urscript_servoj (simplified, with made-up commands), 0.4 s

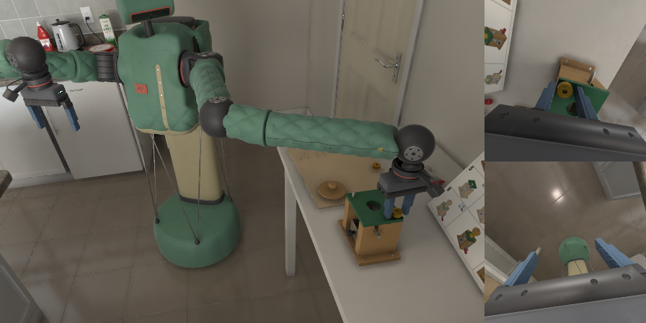R joints 113 29 -87 104 -68 98 -103, 684 1 361, 0 0 -100, 0 -100 0, 110. L joints 97 19 90 64 84 91 122, 668 952 159, 0 0 -100, 43 -90 0, 38. Torso joints 600. Base. Camera 1396 777 824, -77 -25 -58, -25 97 -8
right: servoj([1.9659, 0.5087, -1.5249, 1.8086, -1.1839, 1.7128, -1.8056])
right: rq_move(0)
left: servoj([1.6967, 0.3374, 1.5635, 1.1234, 1.4630, 1.5869, 2.1230])
left: rq_move(167)
set_torso([0.600])
set_base([0.000, 0.000, 0.0000])

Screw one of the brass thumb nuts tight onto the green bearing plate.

left: servoj([1.6873, 0.3374, 1.5527, 1.1226, 1.4739, 1.5954, 2.6138])
left: rq_move(222)
set_base([0.000, 0.000, -0.0002])
